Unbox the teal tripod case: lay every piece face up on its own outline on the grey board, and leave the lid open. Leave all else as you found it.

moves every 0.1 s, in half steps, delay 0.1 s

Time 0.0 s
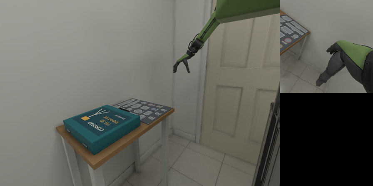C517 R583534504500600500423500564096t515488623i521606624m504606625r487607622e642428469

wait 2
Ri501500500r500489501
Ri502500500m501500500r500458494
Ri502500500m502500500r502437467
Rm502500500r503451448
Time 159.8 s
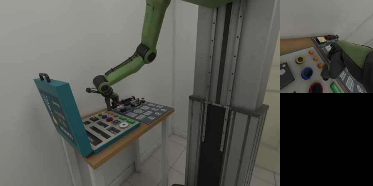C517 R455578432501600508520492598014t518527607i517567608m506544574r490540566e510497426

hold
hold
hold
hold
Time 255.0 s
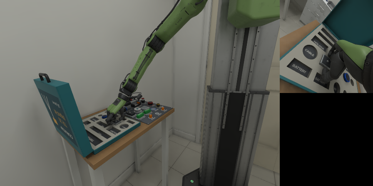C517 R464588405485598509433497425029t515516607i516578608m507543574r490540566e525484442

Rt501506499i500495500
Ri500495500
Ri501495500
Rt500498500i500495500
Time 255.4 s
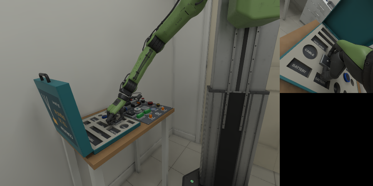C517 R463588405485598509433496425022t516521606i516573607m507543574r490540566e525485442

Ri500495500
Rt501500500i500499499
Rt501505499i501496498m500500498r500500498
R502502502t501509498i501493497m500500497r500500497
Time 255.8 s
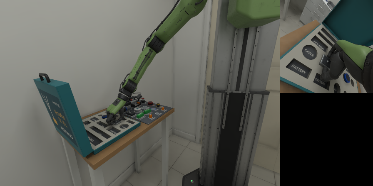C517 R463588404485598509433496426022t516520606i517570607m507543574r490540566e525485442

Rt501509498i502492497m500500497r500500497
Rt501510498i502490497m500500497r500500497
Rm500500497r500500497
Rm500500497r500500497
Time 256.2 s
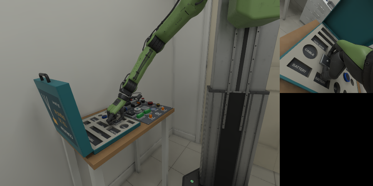C517 R463588405485598509433497426020t517522606i518570607m507544570r490540562e525485442

Rm500500497r500501497
hold
Rm500500497r500501497
R498500498
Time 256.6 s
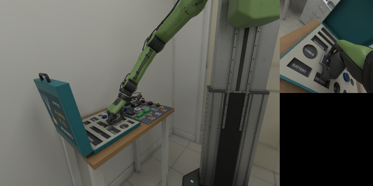C517 R464588405485598509433497426020t517522606i518570607m507544566r490541558e525484442

R498498498
R498494498m500501498r500501499
R500488500500502498500t501508497i501491497
R502478500503508496500t500505498i500494498r500502499
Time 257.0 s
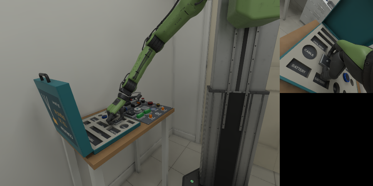C517 R463587405486599509433497426020t517522607i518570608m507544564r490542556e525484442

R506474503505516493500t500504499i500495499m500501499
R513478510505526493500
R522484517505532493500
R525488520507536495500t500504498
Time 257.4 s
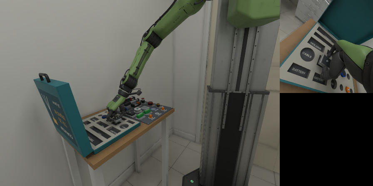C517 R465583406492599514423503436021t517522607i517570608m507545562r490544555e522477445

R527490522507536497500t500505498i501493498
R529490523504536499500t500506497i501492497
R529492523504536501500t500507497i501491496
R527492522502538502500t500508497
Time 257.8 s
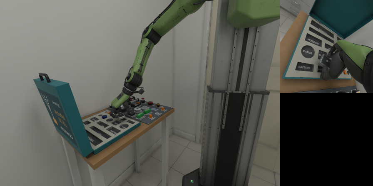C517 R471581411498598519409506458021t517522607i517570608m507545562r490544555e521473447

R529494525502538502500
R529494525501536504500i502490496
R531494525501536504500t499505498i501493498
R531494523501536506500t499504498i501495498
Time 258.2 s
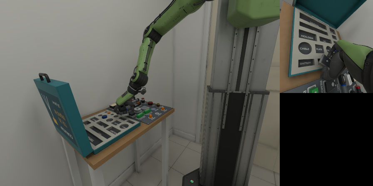C517 R477579416501598520401504485021t517522607i517570608m507545562r490544555e522472449

R531494523501536506500
R531494525501536508500
R531494525501536508500
R531494523501534508500
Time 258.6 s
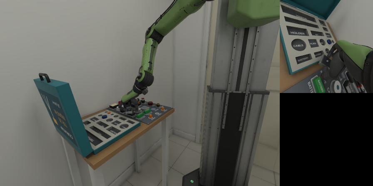C517 R483578421501598520401499512021t516522606i517571608m507545562r490544555e525473451

R529494523500534510500
R531496523500532510500
R529496523499528508500
R520496515499516504500
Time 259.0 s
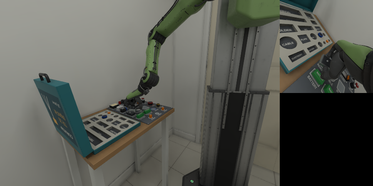C517 R489577426499598519407492535021t516522606i517571608m507545562r490544555e529475453

hold
hold
hold
hold
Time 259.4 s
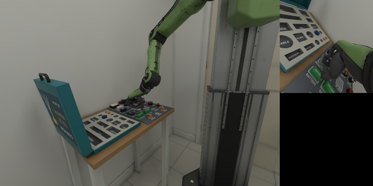C517 R491576427499598519408491539021t516522606i517571608m507545562r490544555e530475454

hold
B500500496
B500500483
B500500464
R501500504 B500500447
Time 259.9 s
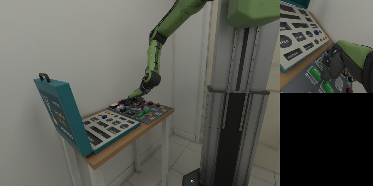C517 R491576429499598520409491541021t516522606i517571608m507545562r490544555e531475455

B500500437
B500500435
B500500440
B500500451
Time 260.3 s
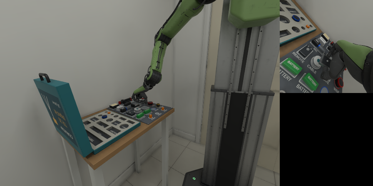C517 R499577452503598519417491556021t516522606i517571608m507545562r490544555e543475470

B500500468
B500500486
R497500496
hold
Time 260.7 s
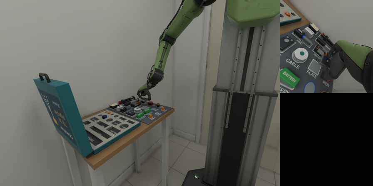C517 R506576464505598519424491564021t516522606i517571608m507545562r490544555e551475478

hold
hold
hold
R500512500
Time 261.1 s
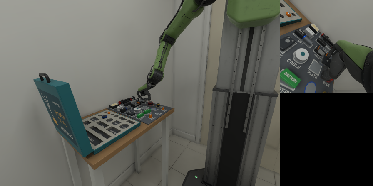C517 R505577463505598519423491564021t516522606i517571608m507545562r490544555e551475478

R500526500497502496500
R502538502495504497500
R504544501495504495500
R504540501497504496500
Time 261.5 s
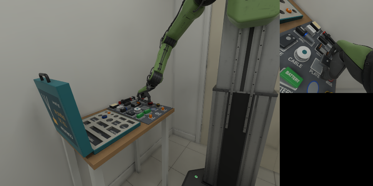C517 R506581463507598517424494565021t516522606i517571608m507545562r490544555e553479476

R502532500497502496500i501494498
R500524500t500504498
R500516500500502498500
R500510500
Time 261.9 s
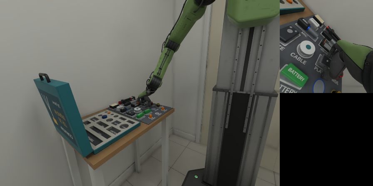C517 R506589464510598515425497566021t516522606i517571608m507545562r490544555e556486472

R500506500t500503499i500495499
R500504500t500501500i500498500
Rt500499500i500501500
Rt500498500i500502500
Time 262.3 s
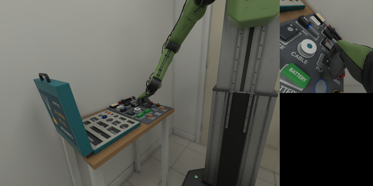C517 R506590464511598515426498567021t516522607i517571608m507545562r490544555e557487471

Rt499496500i500503500
Rt498496500i500504500
Rt500496500i500505499m500499505r500498504
Ri499503499m500499506r500499505
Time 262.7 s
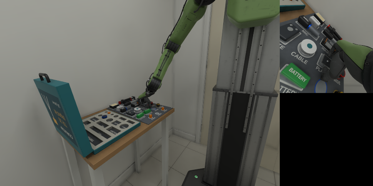C517 R506591464511598515426498567027t515518607i517574608m507545562r490544555e557488471

Rt501499500m500500506r500499505
Rm500500506r500499505
Rm500499505r500499505
Rm500499504r500499504
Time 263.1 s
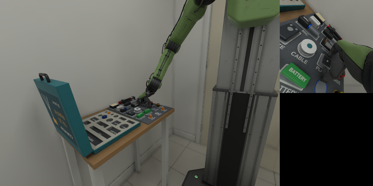C517 R506591464511598515426498567030t516516607i516577607m507545570r490542562e557488471

hold
Rr500499501
hold
R500496500
R500480500500498502500
